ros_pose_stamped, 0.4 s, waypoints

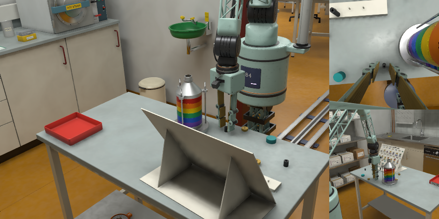R 670 187 39, 0 0 -100, -22 -97 0, 40. Base. Camera 1793 890 756, -66 -62 -44, -66 75 -6
pose: {position: {x: 0.6702, y: 0.1872, z: 0.0386}, orientation: {x: 0.994, y: -0.113, z: -0.001, w: 0.002}}
gripper: {position: 0.0400}
base: {forward: 0.0000, left: 0.0000, turn_left: 0.000}

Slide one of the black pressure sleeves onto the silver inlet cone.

pose: {position: {x: 0.6705, y: 0.1872, z: 0.0362}, orientation: {x: 0.994, y: -0.113, z: -0.001, w: 0.001}}
gripper: {position: 0.0090}
base: {forward: 0.0001, left: 0.0000, turn_left: 0.000}
